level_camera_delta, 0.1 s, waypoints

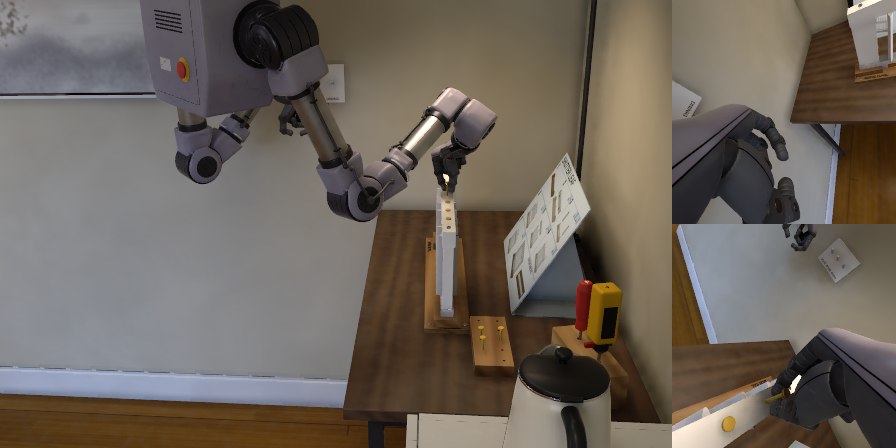R 247 595 1696, 12 98 17, -48 -9 87, 0, tips 14 37 125, 21 55 126, 5 44 68, -12 41 60, -27 39 54. L -130 547 2007, -13 99 -3, -80 -12 -58, 9, tips 15 -29 108, 22 -63 109, 5 -43 74, -11 -40 66, -27 -37 60. Base. Camera 853, -1 37 93, 100 3 0

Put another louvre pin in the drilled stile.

R500500500500499499512t501491500i501511500m500500505r500499505l500499505 L500501500500499500501t500500500i500500500m500500499r500500499l500500499 B500500500
